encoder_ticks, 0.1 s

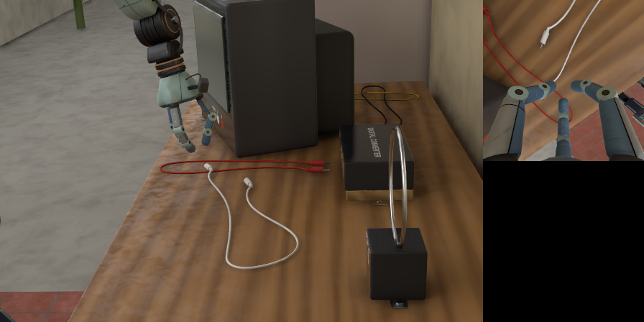R joints -38 30 110 -39 33 -127, 408 256 84, 24 -13 -96, -93 -31 -19, 28, tips 0 -22 146, 19 11 147, -19 11 147. Torso joints 252. Base. Camera 649 -1134 569, -10 93 -35, 99 8 -6
1618,2384,3298,1602,2423,600,28,0,-22,146,19,11,147,-19,11,147,252,0,0,2048

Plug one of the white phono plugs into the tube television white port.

1627,2382,3293,1646,2426,567,28,0,-22,147,19,11,147,-19,11,147,252,0,0,2048
